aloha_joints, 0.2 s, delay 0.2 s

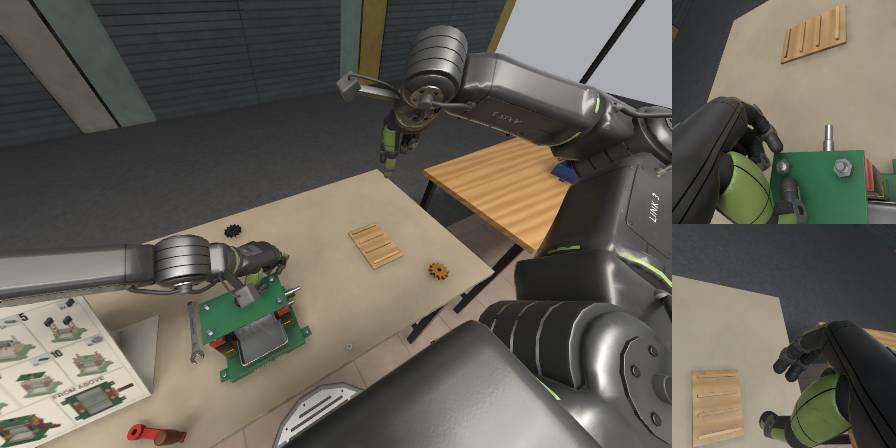R joints 118 71 -91 125 -106 103 -97, 414 -336 1155, 1 1 -100, 82 -57 0, 38, tips 15 21 124, 23 74 125, 6 73 125, -10 40 66, -21 39 59. L joints 104 25 -118 118 -117 35 -132, 388 -29 955, -1 0 -100, -48 88 1, 15, tips 18 -26 107, 17 -68 109, 6 -43 73, -10 -40 66, -22 -39 59. Torso joints 453. Base. Head -28 47. Camera 93 -40 1422, 60 -32 -73, -47 -88 0
[1.823, 0.430, -2.062, 2.055, -2.040, 0.605, -2.305, 0.15, 0.018, -0.026, 0.107, 0.017, -0.068, 0.109, 0.006, -0.043, 0.073, -0.010, -0.040, 0.066, -0.022, -0.039, 0.059, 2.055, 1.242, -1.589, 2.188, -1.851, 1.792, -1.699, 0.40, 0.015, 0.021, 0.124, 0.023, 0.074, 0.125, 0.006, 0.073, 0.125, -0.010, 0.040, 0.066, -0.021, 0.039, 0.059, 0.453, 0.000, 0.000, 0.000, -0.488, 0.820]

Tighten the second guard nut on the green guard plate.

[1.684, 0.337, -1.902, 2.151, -2.322, 1.213, -1.524, 0.13, 0.018, -0.027, 0.106, 0.017, -0.067, 0.108, 0.006, -0.044, 0.074, -0.010, -0.040, 0.066, -0.021, -0.039, 0.060, 2.055, 1.245, -1.589, 2.189, -1.852, 1.789, -1.700, 0.39, 0.015, 0.021, 0.124, 0.023, 0.074, 0.125, 0.006, 0.074, 0.125, -0.010, 0.040, 0.066, -0.021, 0.040, 0.059, 0.454, 0.000, 0.000, 0.000, -0.488, 0.820]
